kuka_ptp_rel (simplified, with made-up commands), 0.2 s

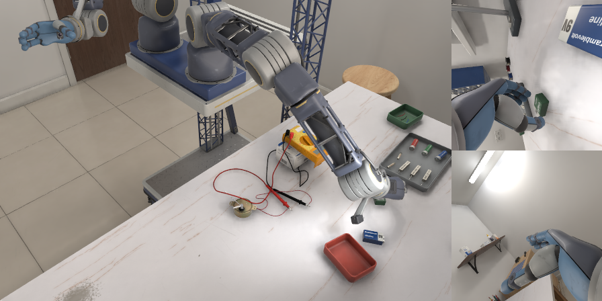R joints 1 21 22 142 -13 -83 86, 638 94 409, 35 92 17, 92 -37 12, 81, tips 13 -10 103, 18 89 104, 3 90 105, -11 90 102. L joints 69 75 -24 63 -35 55 65, 145 735 33, -48 -43 -76, 67 -74 0, 45, tips 13 -10 104, 18 -69 106, 3 -68 105, -10 -69 102. Torso joints 528. Camera 914 975 791, -51 -56 -66, -73 68 -1

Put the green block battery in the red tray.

L: PTP_REL {A1 -0.03, A2 0.85, A3 -0.31, A4 0.66, A5 -0.06, A6 -1.21, A7 0.91}
